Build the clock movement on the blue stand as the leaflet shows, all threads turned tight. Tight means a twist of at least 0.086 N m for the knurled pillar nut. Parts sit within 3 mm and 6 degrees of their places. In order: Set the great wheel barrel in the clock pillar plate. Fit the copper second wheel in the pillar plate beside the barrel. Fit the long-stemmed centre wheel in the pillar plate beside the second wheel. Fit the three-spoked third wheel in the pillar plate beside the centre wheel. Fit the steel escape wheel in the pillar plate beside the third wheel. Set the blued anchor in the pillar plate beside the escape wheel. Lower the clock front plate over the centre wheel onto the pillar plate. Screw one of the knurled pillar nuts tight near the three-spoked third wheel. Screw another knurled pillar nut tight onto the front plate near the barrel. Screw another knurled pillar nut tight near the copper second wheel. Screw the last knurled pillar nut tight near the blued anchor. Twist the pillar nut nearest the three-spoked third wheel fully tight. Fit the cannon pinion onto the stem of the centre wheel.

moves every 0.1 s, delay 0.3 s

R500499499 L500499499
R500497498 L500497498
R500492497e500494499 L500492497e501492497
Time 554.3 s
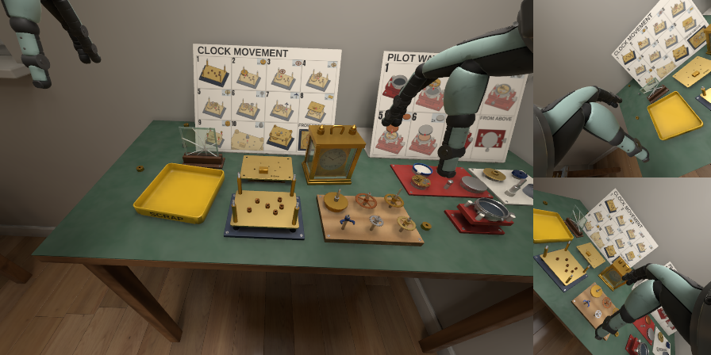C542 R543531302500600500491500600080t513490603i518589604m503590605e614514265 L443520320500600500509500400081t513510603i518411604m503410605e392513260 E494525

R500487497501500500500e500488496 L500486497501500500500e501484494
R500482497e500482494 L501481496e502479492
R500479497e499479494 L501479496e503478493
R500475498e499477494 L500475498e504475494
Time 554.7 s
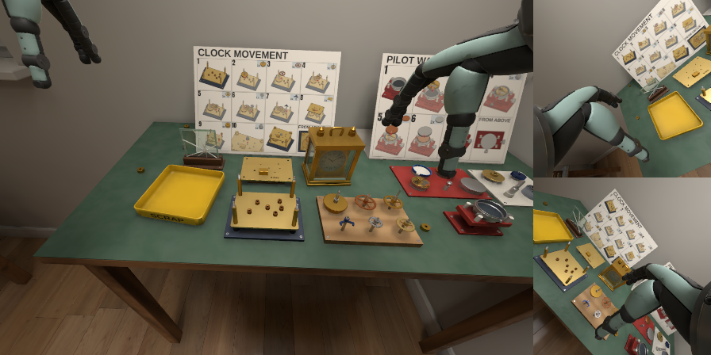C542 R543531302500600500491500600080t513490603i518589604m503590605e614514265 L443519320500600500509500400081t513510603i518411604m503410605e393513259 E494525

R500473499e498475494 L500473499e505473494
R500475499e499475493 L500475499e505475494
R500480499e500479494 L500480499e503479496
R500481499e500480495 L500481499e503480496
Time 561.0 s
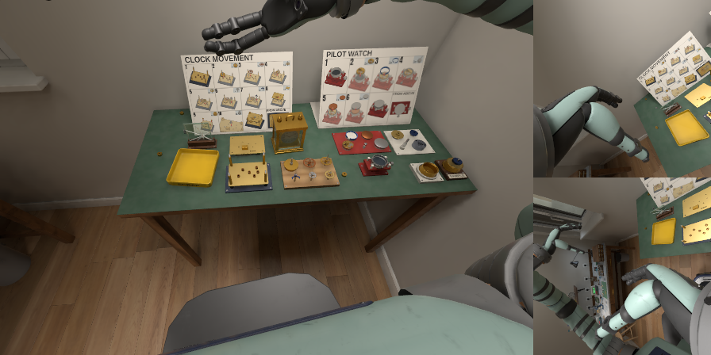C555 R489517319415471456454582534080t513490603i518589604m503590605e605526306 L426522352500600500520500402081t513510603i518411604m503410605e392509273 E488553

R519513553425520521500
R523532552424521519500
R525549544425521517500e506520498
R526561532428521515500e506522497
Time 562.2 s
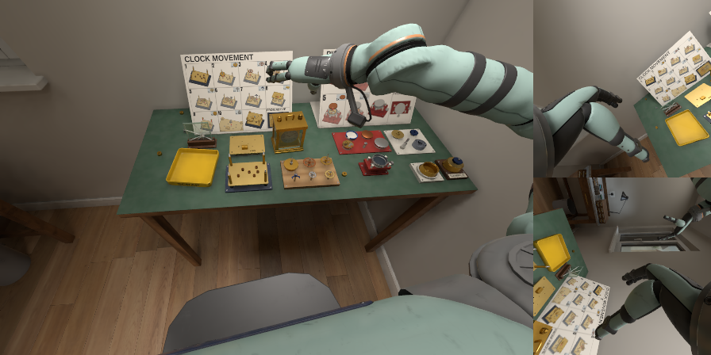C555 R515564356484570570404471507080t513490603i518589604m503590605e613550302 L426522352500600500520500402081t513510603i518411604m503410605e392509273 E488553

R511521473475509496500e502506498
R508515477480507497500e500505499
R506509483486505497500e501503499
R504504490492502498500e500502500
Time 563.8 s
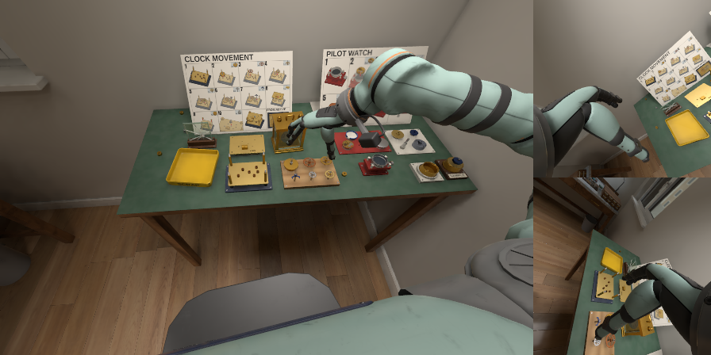C555 R526588333500600500412500547080t513490603i518589604m503590605e615556298 L426522352500600500520500402081t513510603i518411604m503410605e392509273 E488553

B502500499
B510502496
B522504492
B535505487
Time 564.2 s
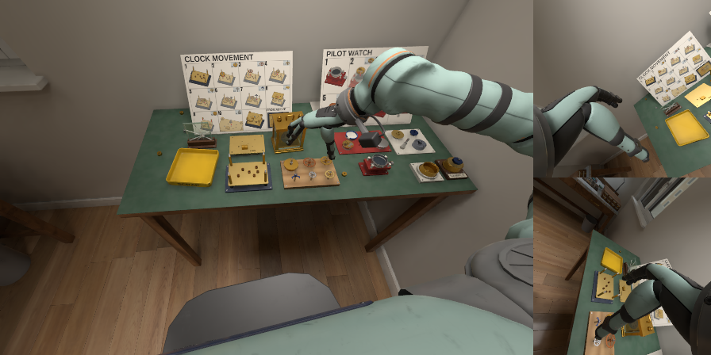C555 R526588333500600500412500547080t513490603i518589604m503590605e615556299 L426522352500600500520500402081t513510603i518411604m503410605e393509273 E488553

B545506483
B552507480
B556508479
B556508479
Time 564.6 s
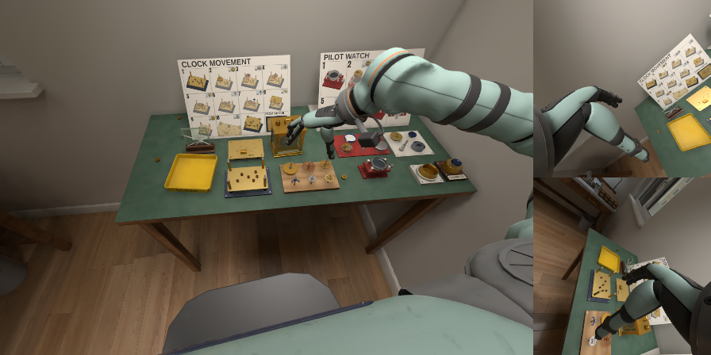C554 R525588334500600501412499547080t513490603i518589604m503590605e614556302 L426521353500600501520501402081t513510603i518411604m503410605e392509277 E488553

L501497495500500500500 B551507481
B543506484
B534505487
B522503491
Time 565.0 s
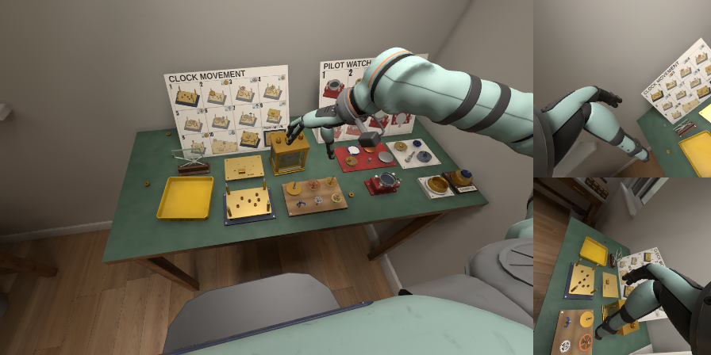C555 R526589333500600500412500547080t513490603i518589604m503590605e615556300 L426522353500600500520500402081t513510603i518411604m503410605e392509276 E488553

hold
hold
hold
hold
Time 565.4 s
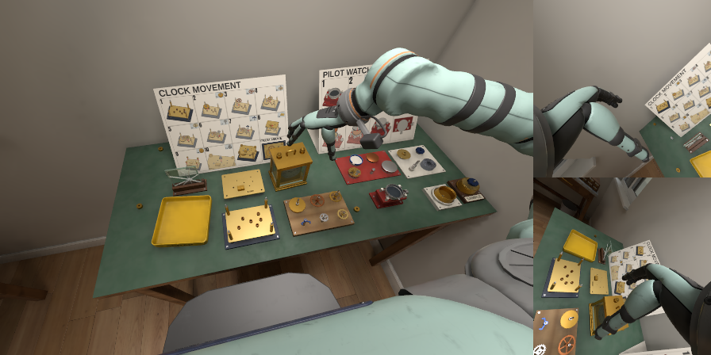C555 R526588331500600500412500547080t513490603i518589604m503590605e616555296 L427522351500600500520500402081t513510603i518411604m503410605e393508270 E488553

hold
hold
hold
hold
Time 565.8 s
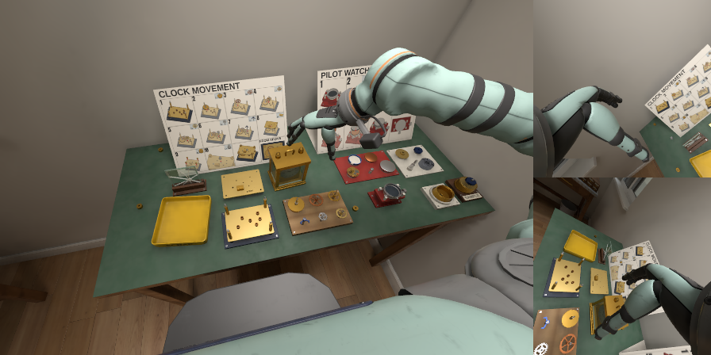C554 R526588333500600501412500547080t513490603i518589604m503590605e615555300 L426521352500600501520501402081t513510603i518411604m503410605e392509274 E488553

hold
hold
Rm500499500 L500498497
Ri498500500m500487500
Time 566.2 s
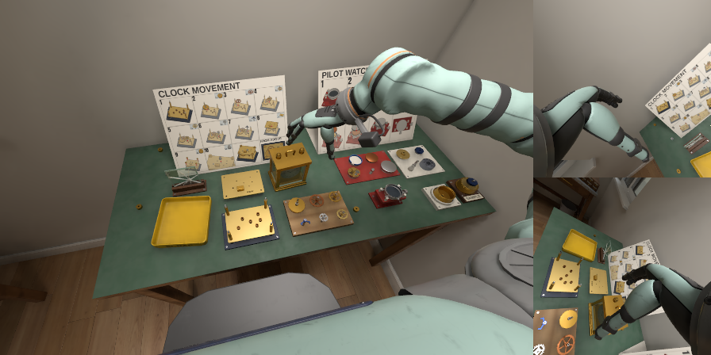C555 R526588333500600500412500547080t513490603i518589604m503590605e615556298 L426522352500600500520500402081t513510603i518411604m503410605e393509272 E488553

Ri497500500m500460488
Ri496500500m501453471
Ri497500500m502463460
Ri498500500m502483468
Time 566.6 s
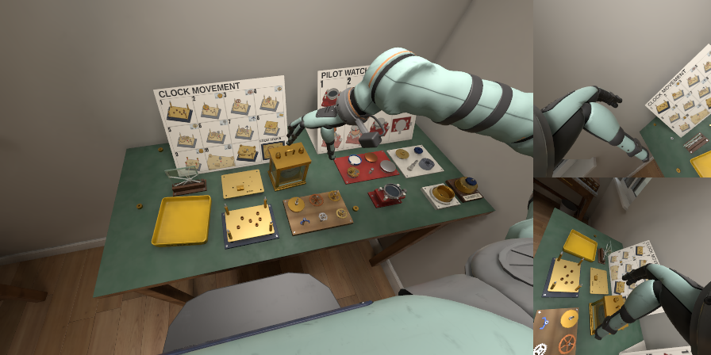C555 R526588333500600500412500547080t513490603i517589604m503587605e615556299 L426522352500600500520500402081t513510603i518411604m503410605e392509274 E488553

hold
hold
hold
R500509500t500505501i500495501
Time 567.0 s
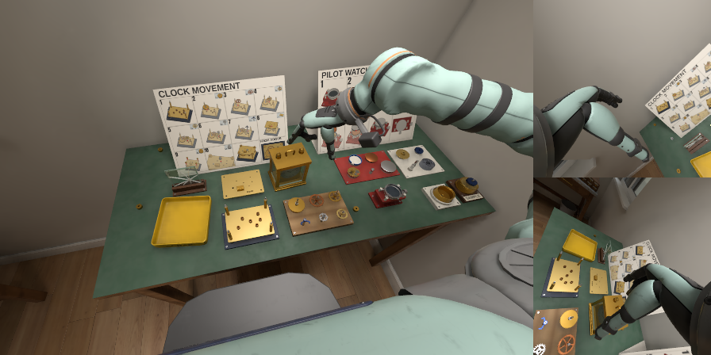C555 R526588332500600500412500547061t513490603i514589604m505538568e615556298 L426522352500600500520500402081t513510603i518411604m503410605e393509273 E488553

R500521501t500509500i500490498
R500533502501500501500t500512495i500489496
R500542502501500502500t500513489i500488489
R500548502501501502500t500512487i500489488
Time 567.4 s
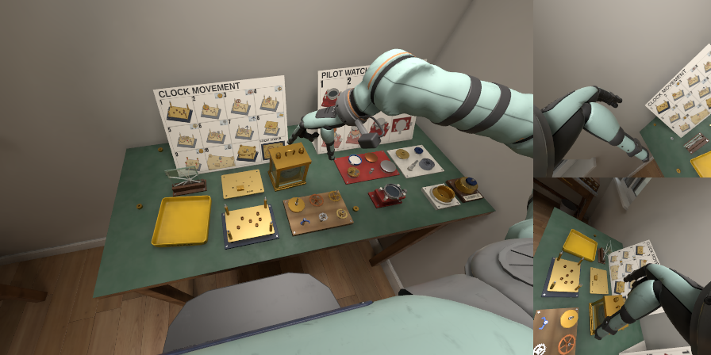C555 R526590333500600500412500547059t513490604i513588604m505536563e615557299 L426522352500600500520500402081t513510603i518411604m503410605e393509273 E488553

R500551502502501502500t500511490i500490491
R501552502502500503500t500511495i500490496
R501551502t501510498i501490499
R500545501501500501500t501511500i501488500e493532487
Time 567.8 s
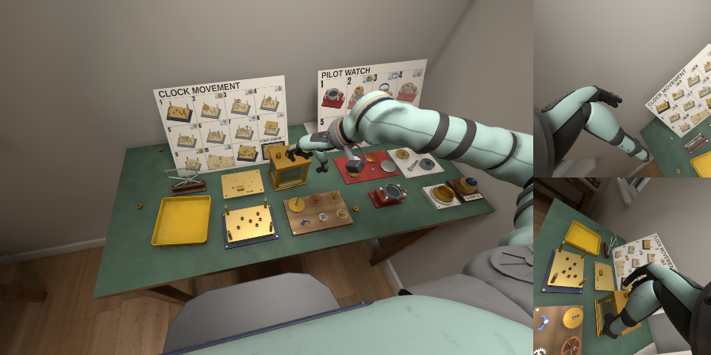C555 R526608334498600501412498548034t513507595i513571595m505536563e615568295 L426522352500600500520500402081t513510603i518411604m503410605e393509273 E488553

R500537501502500501500t501509500i500495500
R500529500t501506500i501495500
R500522499t501504500
R499515499t500496499i501494498m500500499
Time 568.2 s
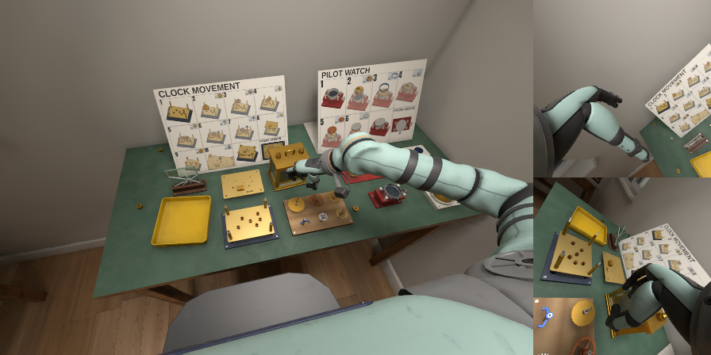C555 R526631336495600502412494547016t514519591i514558591m505536563e613583289 L426522352500600500520500402081t513510603i518411604m503410605e392509273 E488553

R500510499t499496500i500498500
R500505498t500501500
R500501499t500505498i500496498m500500499
Rt500501500i500501501m500500501
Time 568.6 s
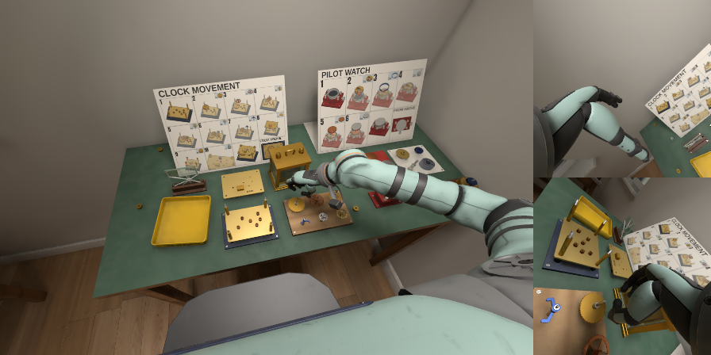C555 R526641336494600504412493547007t515525591i515553591m505536563e611589286 L426522352500600500520500402081t513510603i518411604m503410605e393509273 E488553

R499499499t500501499i500499500
Rt500500501i499503501m500500501
hold
hold
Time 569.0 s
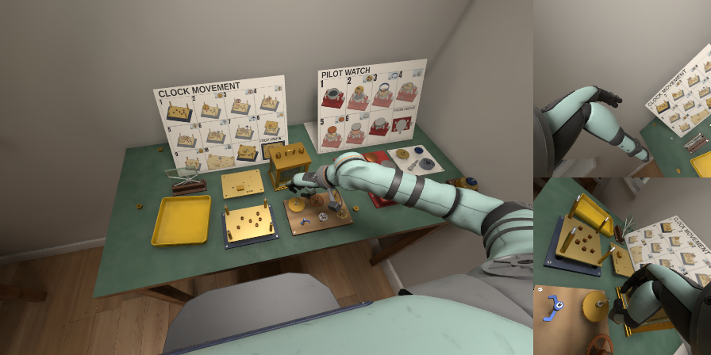C555 R526643336494600504412493547005t514525590i515550590m505536562e610590286 L426522352500600500520500402081t513510603i518411604m503410605e393509273 E488553

R500501498
R500505497
R499509496
R499512496
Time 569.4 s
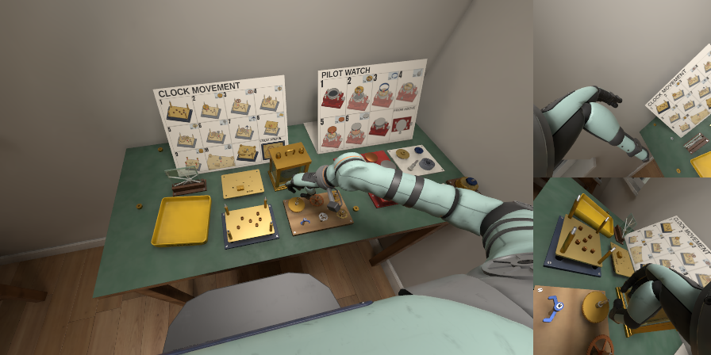C555 R526644336494600504412493547006t514525591i515553591m505536563e610590286 L426522352500600500520500402081t513510603i518411604m503410605e393509273 E488553

R500514496
R500515497
R500514498
R500512499
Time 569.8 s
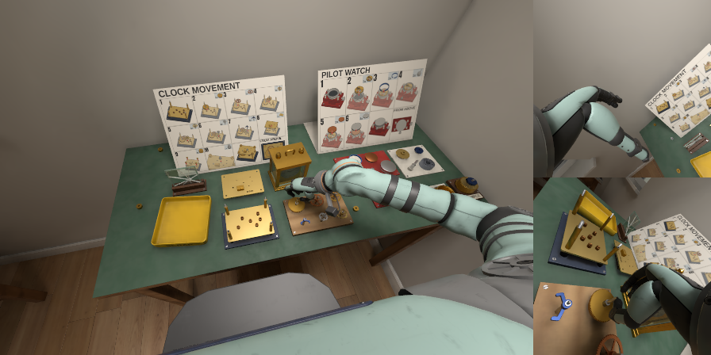C555 R525648335494600504412493547006t514526591i515553591m505536563e609592285 L426522352500600500520500402081t513510603i518411604m503410605e393509273 E488553

R499509499
R500506499
R500504499
R500502499
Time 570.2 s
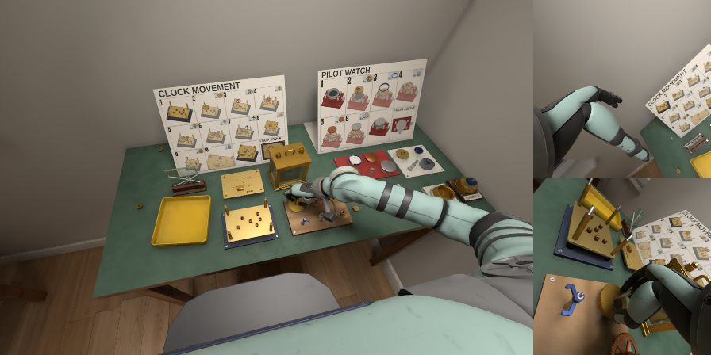C555 R525655334494600504412493547006t514526591i515553591m505536563e608595283 L426522352500600500520500402081t513510603i518411604m503410605e393509273 E488553

hold
R500501499
Rt500502501i500498501
Rt500505501i500496501
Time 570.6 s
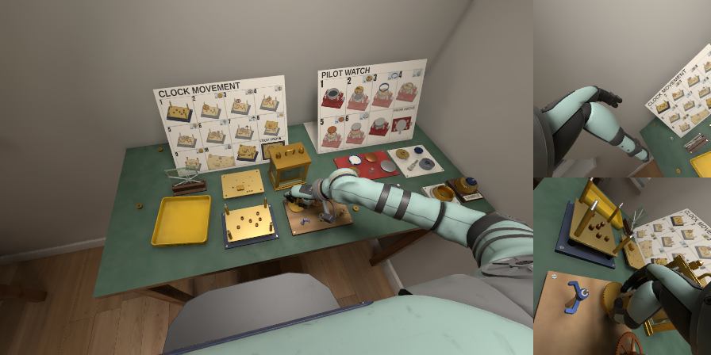C555 R525657335494600504412493547006t514526590i515553591m505536563e607596283 L426522352500600500520500402081t513510603i518411604m503410605e393509273 E488553

hold
Rt501499500i501495500
Ri501495500
Ri501495500
Rt500498501i500495500
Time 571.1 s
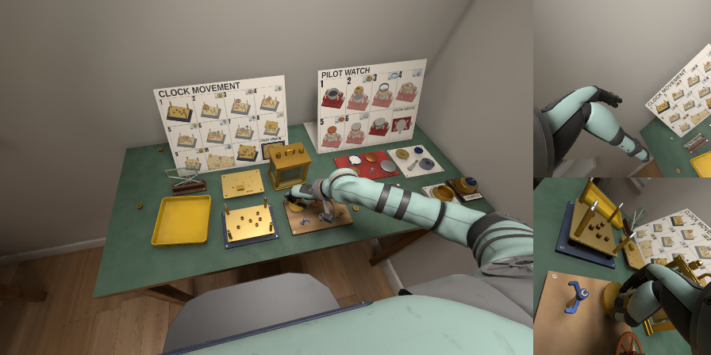C555 R525656335494600504412493547002t514528590i515550592m505536563e607596283 L426522353500600500520500402081t513510603i518411604m503410605e393509274 E488553

Rt500501500i499500500
Rt500504499i500499499m500500498
Rt501507498i501497498m500500497
Ri501496498
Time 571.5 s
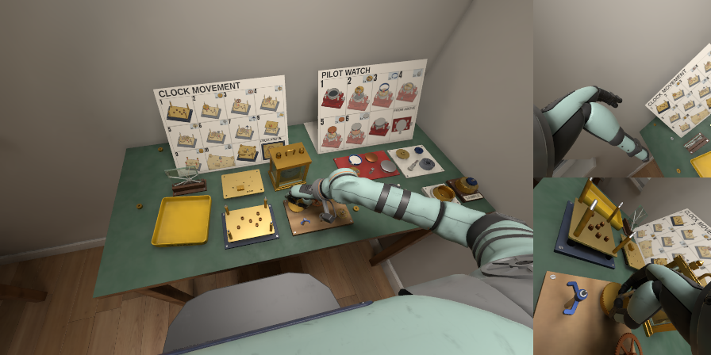C555 R525656335494600504412493547002t515526590i516545591m506536563e607596283 L426522353500600500520500402081t513510603i518411604m503410605e393509273 E488553

Ri501495498m500500497
Rm500500497
hold
Rm500500497
R500499499
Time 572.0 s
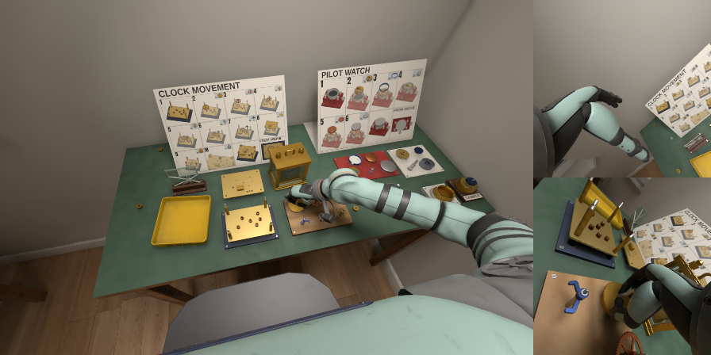C555 R525657335494600504412493547001t515528589i516546591m506536560e607596283 L426522353500600500520500402081t513510603i518411604m503410605e393509273 E488553

R500491499
R499481498t501506498m500500498
R496469497t501507498i501494497m500500498
R491460495
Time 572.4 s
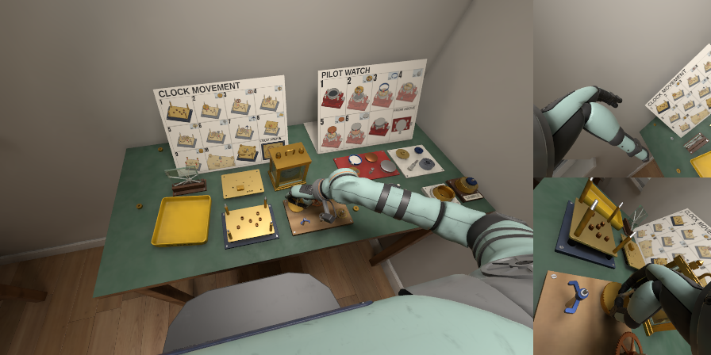C555 R525656334494600504412493547000t515528590i516546591m506536556e607596283 L426522353500600500520500402081t513510603i518411604m503410605e393509273 E488553

R480461491
R469469487i501493496m500501499
R460478483
R455487481
